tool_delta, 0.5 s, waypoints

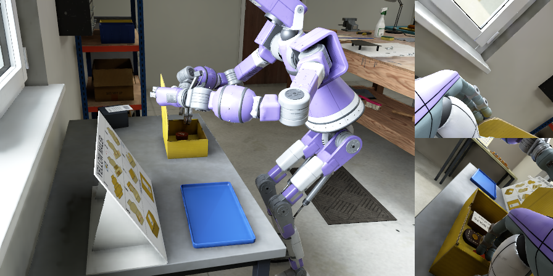R -76 588 1596, -8 97 -22, 9 -21 -97, 29, tips 15 25 124, 24 69 125, 6 69 125, -10 40 66. L -145 390 1373, -18 17 97, 98 -3 18, 28, tips 15 -25 124, 24 -69 125, 6 -68 125, -10 -40 66. Base. Camera 655, 1 39 92, 100 -2 0

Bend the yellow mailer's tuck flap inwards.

R501499504500500500496t500504500i500498500m500498500r500500500 L501500505500500500497t500497500i500502500m500503500r500500500 B500500500
